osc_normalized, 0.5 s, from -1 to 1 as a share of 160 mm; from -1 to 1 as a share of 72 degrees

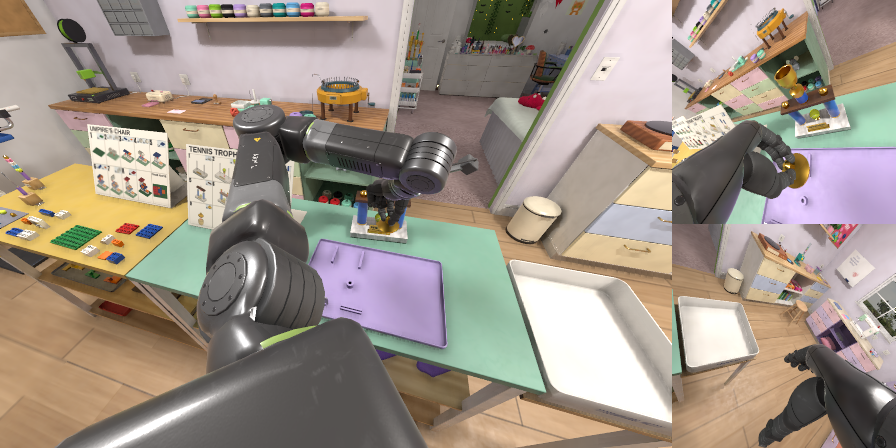R 456 -210 381, 0 0 -100, 100 0 0, 96, tips 15 -12 123, 21 106 124, 4 106 125, -13 107 122, -28 104 102. L 319 413 241, 0 -1 -100, -14 -99 1, 5, tips 16 -33 124, 24 -54 125, 6 -53 126, -10 -43 56, -22 -42 51. Base. Head 66 42. Camera 32 77 612, 29 67 -68, 91 -41 -1

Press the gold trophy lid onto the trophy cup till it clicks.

[0.000, 0.003, 0.001, 0.000, 0.000, 0.000, -1.00, 0.000, 0.000, 0.000, 0.000, 0.000, 0.000, 0.000, 0.000, 0.000, 0.000, 0.000, 0.000, 0.000, 0.000, 0.000, 0.346, 0.546, 0.363, 0.003, 0.003, -0.113, 1.00, -0.002, -0.006, -0.001, 0.000, 0.000, 0.000, 0.000, 0.000, 0.000, 0.000, 0.000, 0.000, 0.000, 0.000, 0.000, 0.000, 0.000, 0.000, 0.000, 0.000]
